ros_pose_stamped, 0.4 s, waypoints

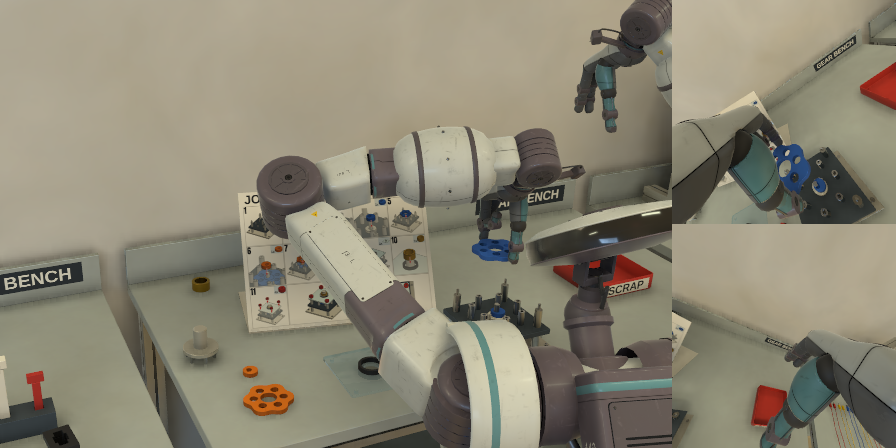R 719 -222 459, 0 0 -100, 100 0 0, 119, tips 21 -13 152, 30 130 154, 6 130 155. L 594 9 233, 1 1 -100, -97 -25 -1, 61, tips 21 -1 153, 22 -111 155, 9 -55 83. Base. Camera -960 575 959, 91 -14 -39, -14 -99 2
right_pose: {position: {x: 0.7189, y: -0.2218, z: 0.4589}, orientation: {x: 0.707, y: 0.707, z: 0.001, w: 0.002}}
right_gripper: {position: 0.1190}
right_thumb: {thumb_x: 0.0213, thumb_y: -0.0135, thumb_z: 0.1519}
right_index: {index_x: 0.0300, index_y: 0.1296, index_z: 0.1536}
right_middle: {middle_x: 0.0057, middle_y: 0.1302, middle_z: 0.1545}
left_pose: {position: {x: 0.5941, y: 0.0088, z: 0.2326}, orientation: {x: -0.791, y: 0.611, z: -0.001, w: 0.008}}
left_gripper: {position: 0.0613}
left_thumb: {thumb_x: 0.0212, thumb_y: -0.0012, thumb_z: 0.1528}
left_index: {index_x: 0.0215, index_y: -0.1108, index_z: 0.1546}
left_middle: {middle_x: 0.0086, middle_y: -0.0551, middle_z: 0.0826}
base: {forward: 0.0000, left: 0.0000, turn_left: 0.000}

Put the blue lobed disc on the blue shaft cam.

right_pose: {position: {x: 0.7197, y: -0.2210, z: 0.4588}, orientation: {x: 0.707, y: 0.707, z: 0.001, w: 0.002}}
left_pose: {position: {x: 0.5900, y: -0.0086, z: 0.1366}, orientation: {x: -0.799, y: 0.601, z: -0.004, w: 0.008}}
left_gripper: {position: 0.0463}
left_thumb: {thumb_x: 0.0211, thumb_y: -0.0080, thumb_z: 0.1538}
left_index: {index_x: 0.0211, index_y: -0.1044, index_z: 0.1555}
left_middle: {middle_x: 0.0086, middle_y: -0.0550, middle_z: 0.0820}
base: {forward: 0.0000, left: 0.0002, turn_left: 0.000}
